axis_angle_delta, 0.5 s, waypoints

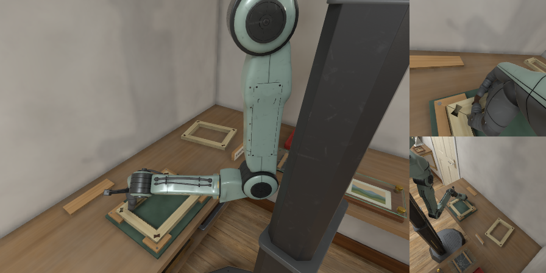R 446 176 35, 19 18 -96, 80 -60 5, 7, tips 23 37 129, 24 72 131, 8 53 82, -13 49 73. Base. Camera -166 414 720, 57 -62 -54, -73 -68 1

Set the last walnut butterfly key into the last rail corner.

position: 0.0 0.0 -0.1; gripper: 0.8; thumb: 0.0 -0.1 0.0; index: 0.0 0.1 0.0; middle: 0.0 0.0 0.0; ring: 0.0 0.0 0.0
base: 0.0 0.0 0.0
